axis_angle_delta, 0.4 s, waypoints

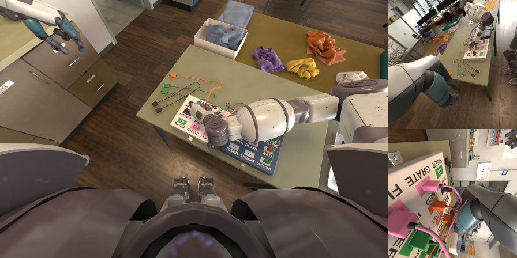R 457 -60 90, 70 -37 -61, 47 88 2, 10, tips 21 37 153, 24 77 155, 9 56 79. L 555 462 352, 0 1 -100, -26 96 1, 19, tips 21 -31 153, 22 -86 155, 9 -55 93. Base. Head 0 69. Camera 92 0 697, 36 0 -93, 0 -100 0

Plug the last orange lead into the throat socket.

right position: 0.0 0.0 -0.7; rotation: 0.86 -0.49 0.13 1.4; gripper: 0.0; thumb: 0.1 0.9 -0.2; index: 0.1 -0.9 -0.3; middle: 0.0 0.0 0.0
left position: 0.0 0.0 0.0; gripper: 2.0; thumb: 0.0 0.1 0.1; index: 0.0 0.0 0.0; middle: 0.0 0.0 0.0
base: 0.0 0.0 0.0
